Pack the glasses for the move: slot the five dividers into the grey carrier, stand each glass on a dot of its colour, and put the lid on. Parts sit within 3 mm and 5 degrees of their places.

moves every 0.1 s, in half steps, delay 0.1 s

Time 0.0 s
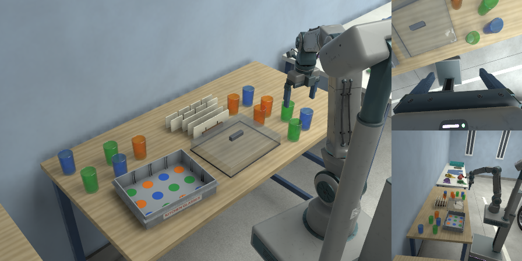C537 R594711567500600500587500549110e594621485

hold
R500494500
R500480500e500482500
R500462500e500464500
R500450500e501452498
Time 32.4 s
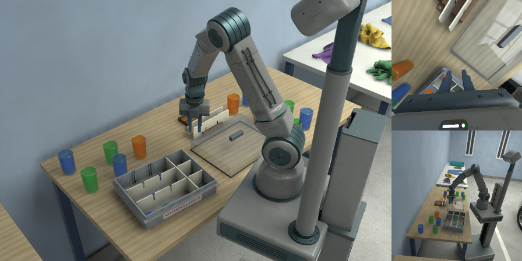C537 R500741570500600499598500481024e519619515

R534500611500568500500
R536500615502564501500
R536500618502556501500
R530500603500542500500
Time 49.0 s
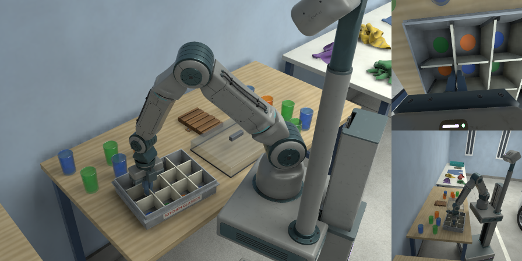C537 R458765506500600500581500559003e498630487

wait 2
R501506498500500500521
hold
R501506498
hold
R502490501
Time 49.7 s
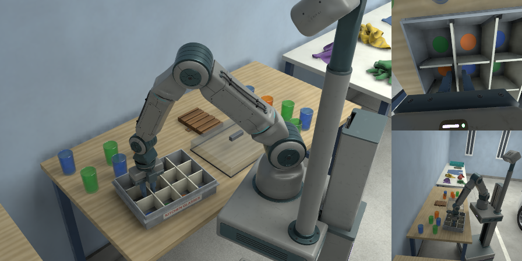C537 R458766506501600500581500559024e498631487

R500476500
R500450500
R500420500
R498404503
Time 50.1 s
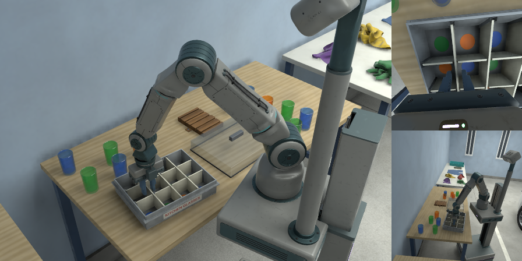C537 R458759506500600500581500559024e504625486

R492410511
R475434529500498500500
R452462554500494500500
R430486575501492498540
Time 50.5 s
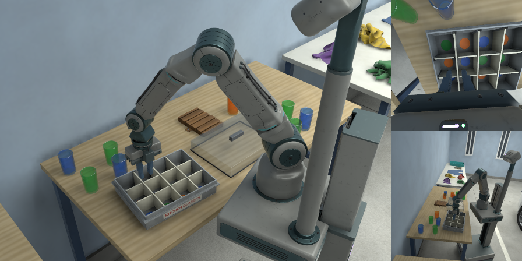C537 R455742510500600500580500559024e510621487

R418498588501488498540
R416500592500486500540
R418500591499488502530
R432504576499490502500
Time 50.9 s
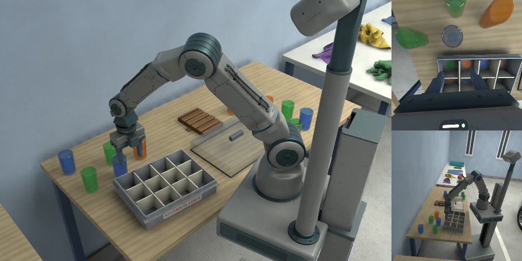C537 R438741528501600500575500566078e499631497

R449512554
R470522530
R485528516502500501500
R495524506
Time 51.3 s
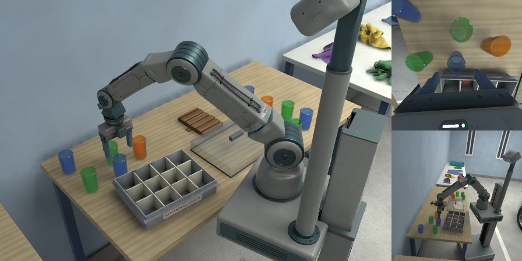C537 R429745538501600499573500568084e492638502

R499512502
hold
hold
hold
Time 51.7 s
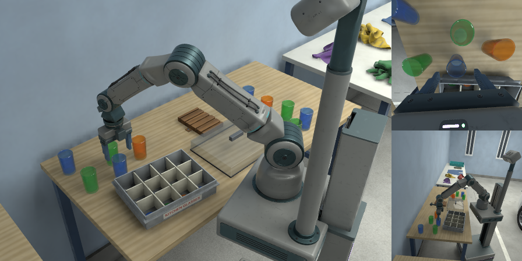C537 R429747538500600500573500568084e492639503

R500500500
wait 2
R499510502
R498522503
R498538503
R497544500
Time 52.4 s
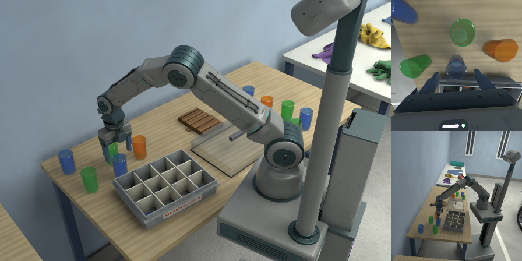C537 R428751539500600500573500568084e490641503

R500540500
R500530500
hold
R500506500
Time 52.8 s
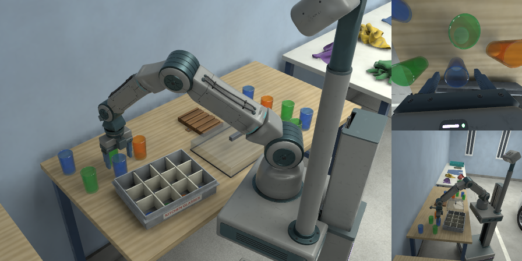C537 R428758539500600500573500568084e488644504

hold
hold
R500498500
hold
hold
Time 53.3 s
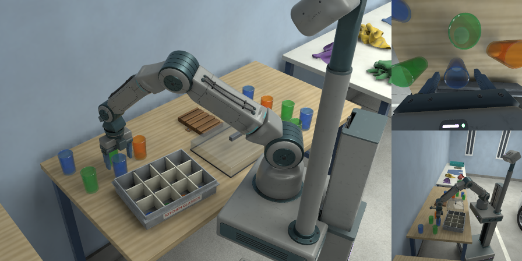C537 R428758539500600500573500568084e488644504

hold
R500500500500500500466
hold
hold
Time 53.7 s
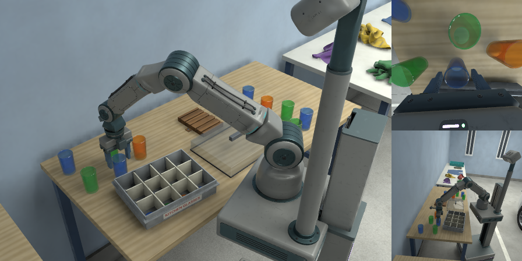C537 R428757539500600500573500568055e488644504

hold
R500498500
R500484500500500500492
R500464500
R501430498e522468484
R504402498
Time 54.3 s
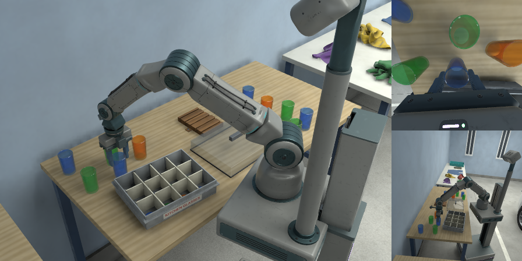C537 R428753539500600500573500568055e490641503

R514388491
R530392480500496500500
R556418459500478500500
R577448441500458500500
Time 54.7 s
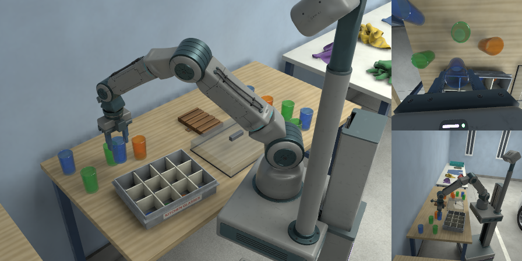C537 R432732536500600500571500570055e502628498

R595476431501442498500
R599492429500438497500
R599500429498440499500
R594502433498448499500
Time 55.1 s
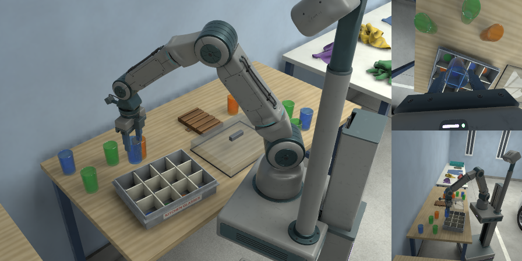C537 R451727522500600500538500592055e519615494

R573510447500464500500
R548520463500480500500
R524532481
R512534491
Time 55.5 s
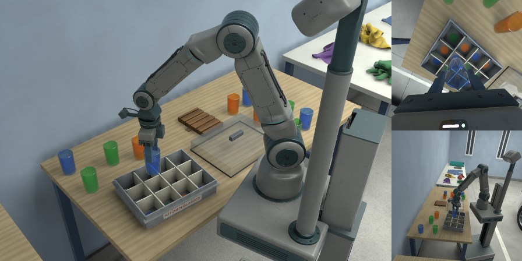C537 R465730512500600500516500599055e526612493

R504522498
hold
hold
hold
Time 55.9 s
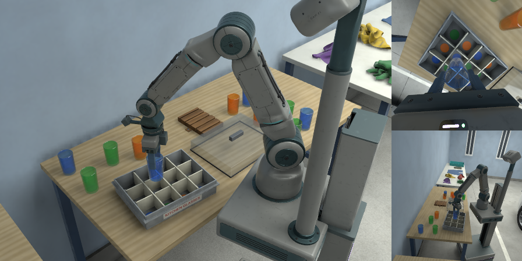C537 R465734511500600500516500599055e524613493

hold
R500516500
R500538500
R498568499
R498586499
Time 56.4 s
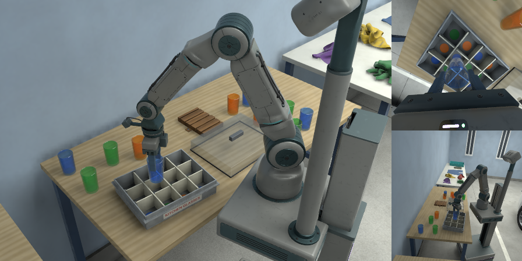C537 R465739511500600500516500599055e519615494

R502582501
R500564503500498500500
R500542500
R500526500
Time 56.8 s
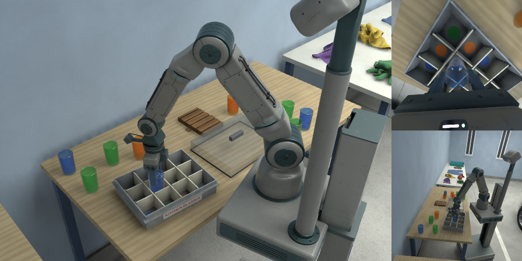C537 R465754511500600500516500599055e509622496

hold
R502502501
hold
hold
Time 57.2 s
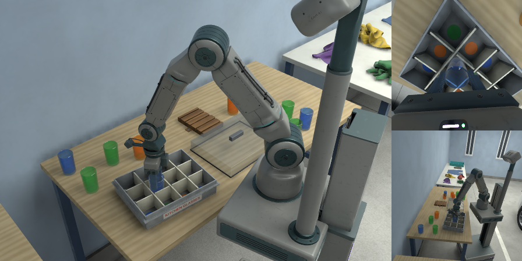C537 R465756511500600500516500599055e508622496

hold
R500502500501500498514
hold
R500502500500500500500
hold
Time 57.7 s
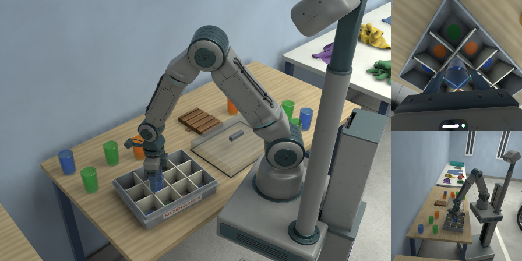C537 R465757511501600500516500599069e508623496

R502490501
R500474500
R498452503e531476486
R496428509
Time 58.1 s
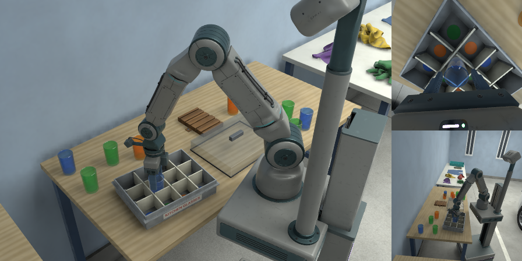C537 R465753511500600500516500599069e511620495

R487430530
R477454563
R465480596500500500515
R455494616
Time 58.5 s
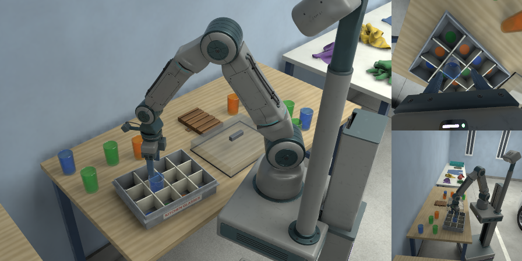C537 R462742520500600500516500599069e515618498

R450500625
R449500630
R449500630
R453500625
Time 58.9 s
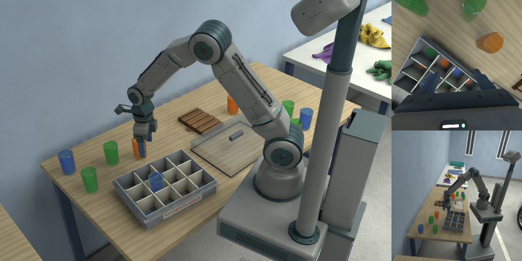C537 R452741546500600499516500599084e507627511

R460504605
R470510575
R482520544
R491528521
